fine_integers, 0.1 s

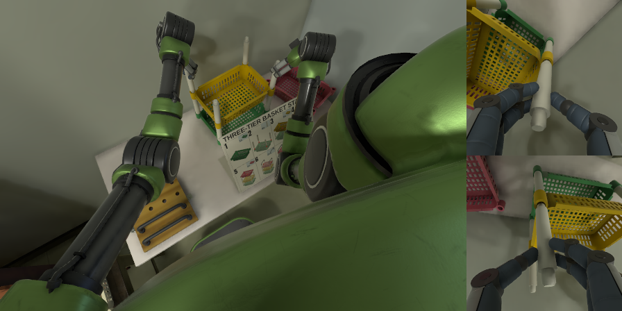R 527 -503 325, 51 22 -83, -34 94 3, 12, tips 0 -14 143, 12 14 145, -12 16 145. L 691 -204 321, 12 -27 -96, 82 57 -6, 11, tips 0 14 143, 12 -15 145, -12 -14 146. Base. Camera 86 -35 905, 35 -22 -91, -52 -85 0
52685,-50320,32473,-4352,25242,1788,1234,0,-1427,14334,1151,1437,14544,-1152,1597,14539,69099,-20400,32135,13299,25731,-2761,1101,0,1373,14319,1151,-1502,14545,-1152,-1373,14571,0,0,0

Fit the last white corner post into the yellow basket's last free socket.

52622,-50210,30900,-4347,25237,1784,0,0,1006,13111,1152,-1045,13254,-1152,-1075,13160,68952,-20478,30572,13302,25726,-2762,0,0,-1239,12915,1152,982,13350,-1151,1129,13342,-9,-6,0
